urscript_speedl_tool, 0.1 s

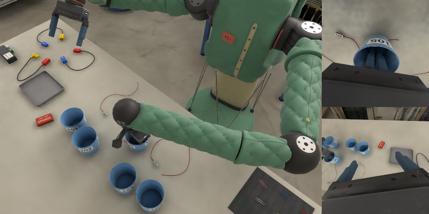R -354 556 714, -32 67 -67, -92 -5 39, 110. L -85 799 425, 10 99 10, -69 0 72, 8. Camera 840, 0 81 58, 100 0 0

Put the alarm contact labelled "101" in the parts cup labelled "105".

speedl(in_tool([0.000, 0.000, 0.000, 0.00, 0.00, 0.00]), a=5) # right
rq_move(0) # right
speedl(in_tool([0.010, 0.000, 0.046, 0.00, 0.00, 0.00]), a=5) # left
rq_move(255) # left
